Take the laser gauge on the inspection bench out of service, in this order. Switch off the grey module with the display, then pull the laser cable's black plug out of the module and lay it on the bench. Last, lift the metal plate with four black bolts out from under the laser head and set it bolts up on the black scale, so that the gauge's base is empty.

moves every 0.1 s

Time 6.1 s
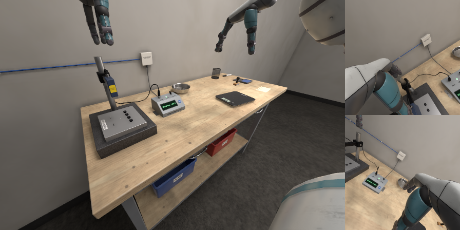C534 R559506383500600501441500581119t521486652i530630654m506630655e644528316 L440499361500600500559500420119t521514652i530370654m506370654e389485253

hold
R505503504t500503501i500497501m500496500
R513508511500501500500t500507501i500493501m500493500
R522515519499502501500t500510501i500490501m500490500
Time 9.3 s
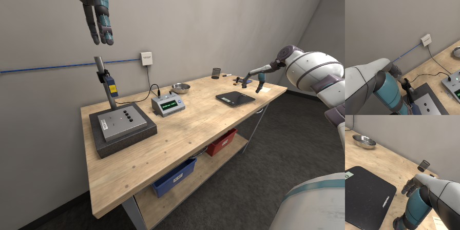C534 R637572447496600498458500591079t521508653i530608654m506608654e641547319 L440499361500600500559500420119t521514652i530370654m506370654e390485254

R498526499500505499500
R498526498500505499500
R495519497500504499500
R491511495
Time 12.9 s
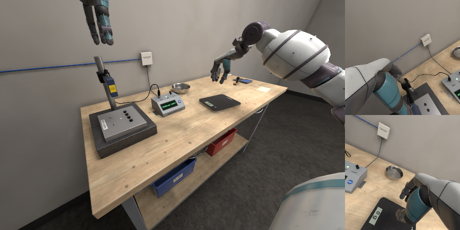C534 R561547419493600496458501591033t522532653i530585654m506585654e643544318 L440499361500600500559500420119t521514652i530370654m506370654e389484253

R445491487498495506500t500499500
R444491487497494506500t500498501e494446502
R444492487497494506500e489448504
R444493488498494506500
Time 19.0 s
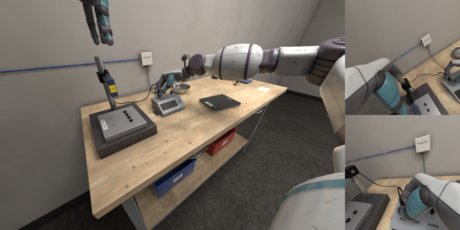C534 R477561401443571458441500580011t521542653i530573654m506573655e617512338 L440499361500600500559500420119t521514652i530370654m506370654e389485253

Ri500496500
Rt501506499i500497499m501498499
Rt501515496i499493497m501495498
hold
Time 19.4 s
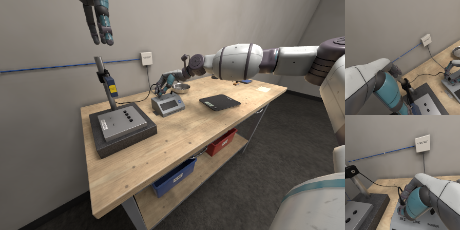C534 R477561401443571458441500580008t521543653i530570654m506573654e617512338 L440499361500600500559500420119t521514652i530370654m506370654e389485253

Rt501515495i499491497m500495498
Rt502517494i500489496m500494497
Rt502518493i500488495m500493497
Rt502520493i500488495m501492497
R501498501t503522492i499486495m501491497 L500500498
R501492501t503525491i499485494 L498499488501500499500
R501485500t503527490i499484493m500490496 L495497476501500498500
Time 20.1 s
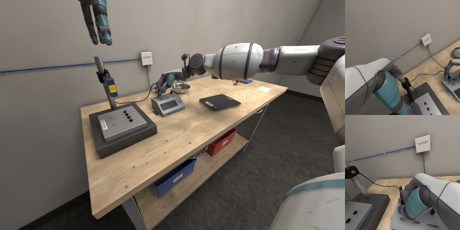C534 R477561401443571458441500581005t522544653i530569654m506572654e617512337 L439499359500600500559500420119t521514652i530370654m506370654e388485252

R501479498 L492495461502500497500
R501480496 L490494452503500496500e470503466
R505483490t502524490i499486494 L489493447503500496500e469503461
R510487484500500499500t501519492i499492497 L489493445502500496500e470505460
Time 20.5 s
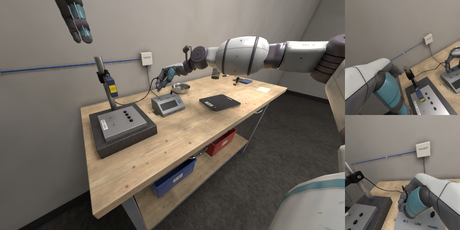C534 R479552399443571458441500581000t524551651i529563651m505574655e619510336 L436496339505600506560501420119t521514652i530370654m506370654e377486239

R515491477502500496500t500513495i500495498m501491496 L490494444502500495500e471508459
R516494473506499492500t500516494i500493498m502489496 L490495444502500495500e472508456
R512498474509499488500t501519492i500491496m502488495 L487499443503500494500
R508501479510500485500t501522491i499489495m502487494 L485505445504500493500
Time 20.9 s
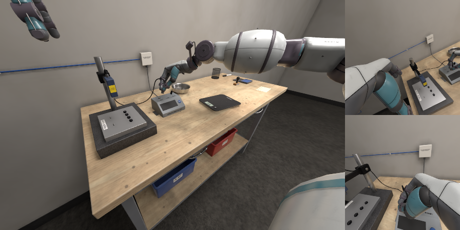C534 R485551389452581466441499581000t523551651i530563652m506574656e626509330 L431495316513599511560502420119t521514652i530370654m506370654e364490221

R505503483511500483500i499488495m501486494 L481521455505500490500
R505503484511499483500 L480535469506500488500
R505504484511499483500 L481547489507500488500e474549459
R505504483511500483500 L484551506507500489500e480548468
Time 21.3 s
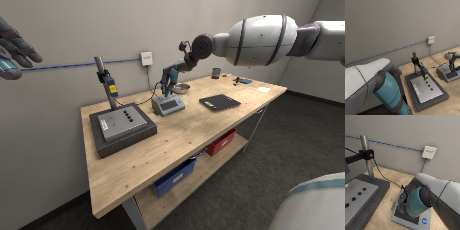C534 R488553383472594480441500581000t523550651i530563653m505574656e626500327 L425510306527594522560501420119t521514652i530370654m506370654e353507202

R506504483511500484500 L487552517506500489500e485547478
R506505483511499484500e495485497 L488552522506500490500e489545485
R506504484511499483500e486465493 L489551525506500491500e492543487
R506506484511500483500 L489551525507500491500e494541487
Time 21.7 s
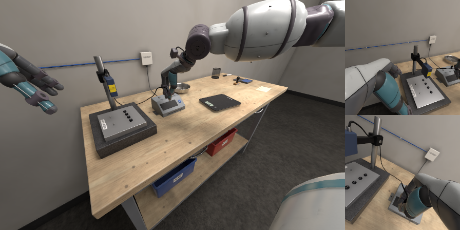C534 R491555377491599493441500580000t523550651i530563653m505574656e622490324 L421528314538588528560500420119t521514652i530370654m506370654e347525194

R505504483512500484500 L488550524507500490500
R505509482511500484500 L488551523507500491500
R504513486511500484500 L490547524507499492500
R504519489511500483500 L491543522506499492500
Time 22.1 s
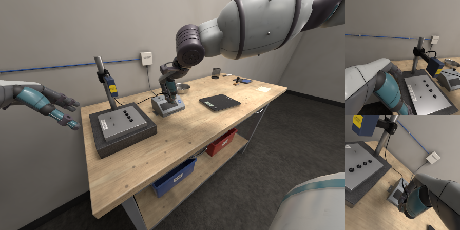C534 R495559371516598512441500581000t523550652i530563653m505574656e613475321 L417550325549579536560500420119t521514652i530370654m506370654e346542191

R503524490511500483500 L492534517505499494500e500524492
R501527490511500484500 L494524512504500496500
R501528491510500485500e457486514 L497512506503500498500
R502527493510499486500e463500520
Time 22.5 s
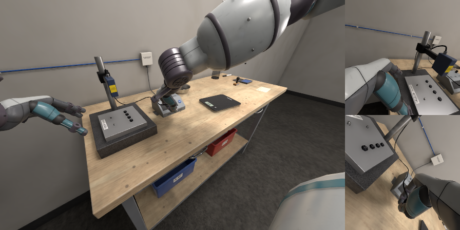C534 R497570368537589527441500581000t523550651i530563653m505574656e597465325 L415559329554575540559500420119t521514652i530370654m506370654e347550189

R502525495508499489500e472510522
R501521495506500492500e479515521
R501517497504500495500e485512515
R500515498502500497500e488508510
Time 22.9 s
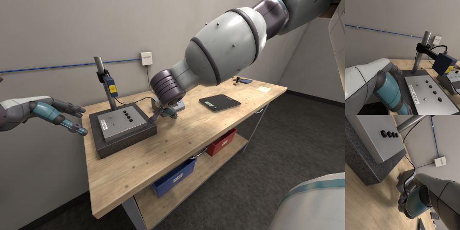C534 R497578367545582534441500580000t523550652i530563653m505574656e587470332 L415559329553575540560500420119t521514652i530370654m506370654e347550188

R500514499t502521492i499489495e493509509
R500513499500500499500t501515495i499493497m501489496e498513510
R501509500
Rt501516494i500492497m501488495
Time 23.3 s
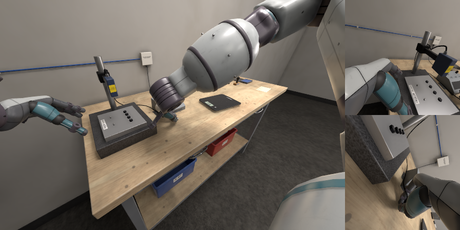C534 R497582366546582534441500581000t523550652i529563652m505574656e585474336 L415559329553575540560500420119t521514652i530370654m506370654e347550188

Rt501518493i500491497
Rt501521491i500490495m501487494
Rt502523490i500488494m501486494
Rt501516493i500494496m501490495
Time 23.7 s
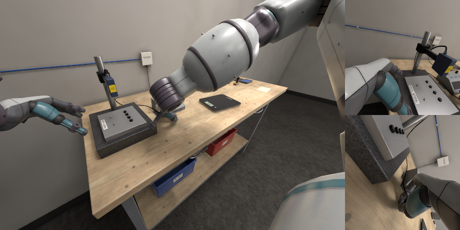C534 R497582366546582534441500581000t523550652i530563652m505574656e585474336 L415559329553574540560501420119t521514652i530370654m506370654e347550188

Rt499498499i500508501m501502498
Rt498483502i500517502m501510499
Rt498480502i500515502m501511499
Rt499482501i500521502m500509499
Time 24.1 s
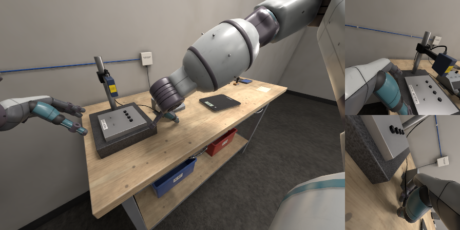C534 R497582366546582534441500581025t521534653i530575653m506584655e585474336 L415558329553574540560501420119t521514652i530370654m506370654e347550188

Rt500493500i500519502m500503500
Ri500517502
Ri500512501
Rt500501500
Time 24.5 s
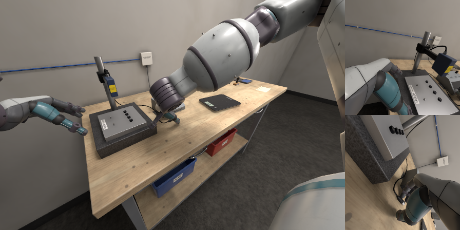C534 R497581366546582534441500581037t521530653i529590654m506585655e585474336 L415558329553574540560501420119t521514652i530370654m506370654e347550189

Ri501505501
Ri501502501
R501501501i501500501
Ri501499501
Ri501498501
Ri501498501
R501501501i501497500
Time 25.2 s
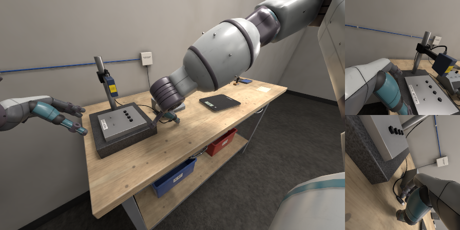C534 R497581366546582534441499580036t521531653i530590656m506585655e586474336 L415559329553574540560501420119t521514652i530370654m506370654e347550188

R501494500i501496500
R502483499i501496499
R499469498498500502500i500497499
R494460497497500505500i499499499
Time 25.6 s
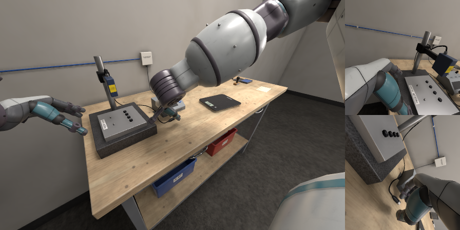C534 R498575366546583533441500580034t521531653i531586655m506585655e590471332 L415559329553574540560500420119t521514652i530370654m506370654e347550188

R487464497494500509500
R482474499491500511500
R478482501490500513500
R477484501490500514500
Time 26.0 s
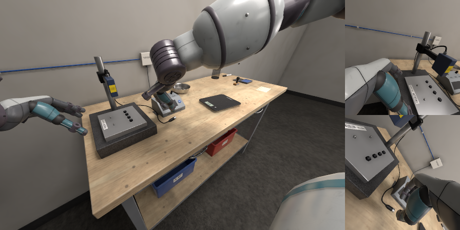C534 R490563365533591524440500580034t521531653i530585654m506585655e597472329 L415559329553574540560501420119t521514652i530370654m506370654e347550188

R477484500489500515500
R477484500489500515500
R476488501490500515500
R472494503490500514500
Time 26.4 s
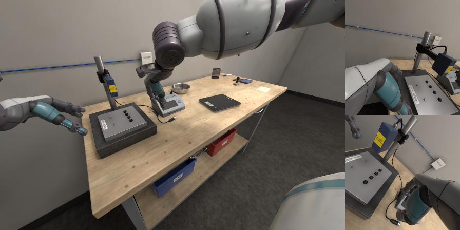C534 R479557364513599510440500580034t521531653i530585654m506585655e601476330 L415558329553574540560501420119t521514652i530370654m506370654e347550188

R471499506490500513500
R471503507491500512500
R476504506493500510500
R483504504495500508500
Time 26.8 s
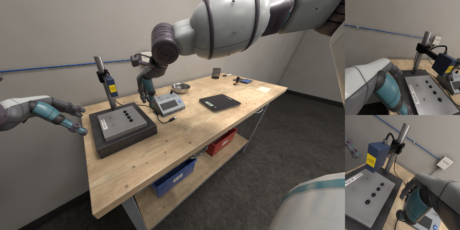C534 R467557365498600497440501580034t521531653i530585654m506585655e598480334 L415559329553575540560500420119t521514652i530370654m506370654e347550188

R491503502498500505500
hold
R499501500500500501500 L500500500
hold
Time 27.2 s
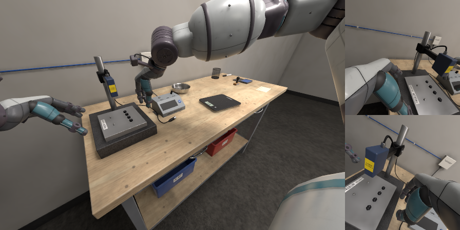C534 R465558366493600495440500580034t521531653i530585654m506585655e598481335 L415559329553574540560501420119t521514652i530370654m506370654e347550188

hold
R500500500
Ri500501500
Rt500492502i499510503m500492494
Rt500477503i496524503m501477477
Rt501468501i494536499m502470454
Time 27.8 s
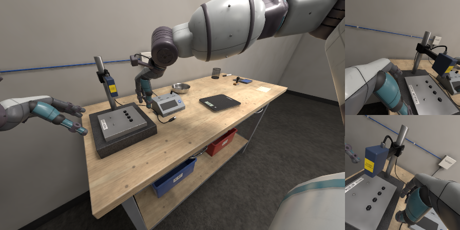C534 R465558366493600495440500580044t521521655i528597657m506574646e598481335 L415559329553574540560501420119t521514652i530370654m506370654e347550188

Rt501469498i493532496m502479453
Rt500477496m501494466
Rm501500484
Rm501501493
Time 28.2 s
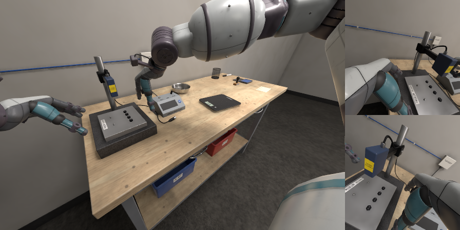C534 R465558366493600495440500580082t521488653i522628653m508554595e598481335 L415559329553574540560501420119t521514652i530370654m506370654e347550188

hold
Rm500500499
Li498500500m500515500
Li495500500m500547489
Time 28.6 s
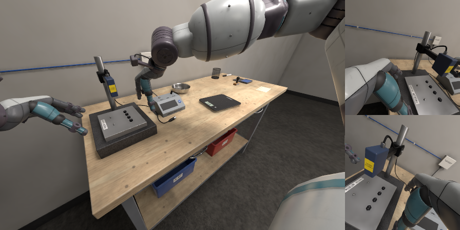C534 R465558366493600495440500580084t521487652i522628653m509555593e598481335 L415559329553574540560500420118t521514652i529370653m506380654e347550188

Li493500499m502568461
Li494500499m503555442
Lm503526453
hold
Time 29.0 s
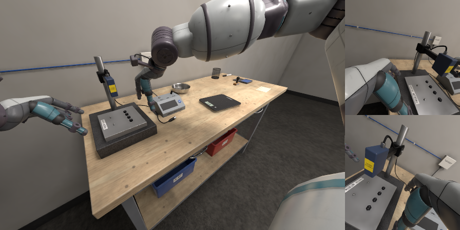C534 R465558366493600495440500580084t521487652i522628653m509554593e598481335 L415559329553574540560500420085t522514652i522371653m509445596e347550188

hold
hold
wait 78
R498509498 L503509502
R495519495 L507519504
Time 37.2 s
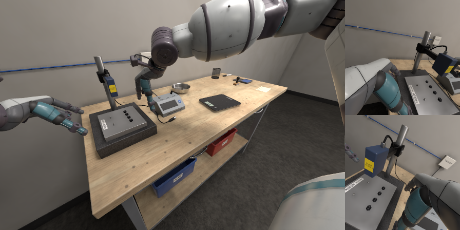C534 R464559366493600495440500580084t521487652i522628653m509554593e597481336 L415560329553574540560501420085t522514652i522371653m509446593e347550189

R494526494 L508525506
R494525496 L507525506
R494522496e492507508 L507522505
R495518495 L507518504
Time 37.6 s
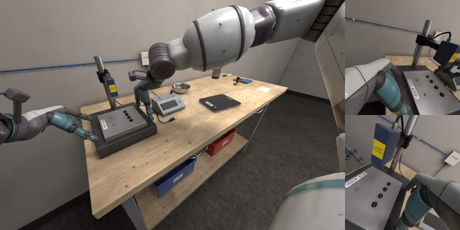C534 R462569364493600495440500580084t521487652i522628653m509554593e593483338 L419570331553574540560500420085t522514652i522371653m509446593e348556191

R494512495 L507512505e502503507
R492506494 L508506506
R490505493t502500500i501501500 L508502507
R490505492 L509502507
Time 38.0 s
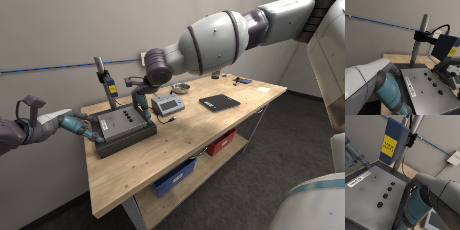C534 R459572362493600495440500580086t519485651i520630653m509554593e589483340 L422573334553574540560501420086t522514652i522371653m509446593e348558195

R489504493t504501501i502500500 L509501507
R489504492t505502501 L510502508
R490504493t509502502i506500501 L509503507t504498501
Rt512502502i507499501 Li505500501
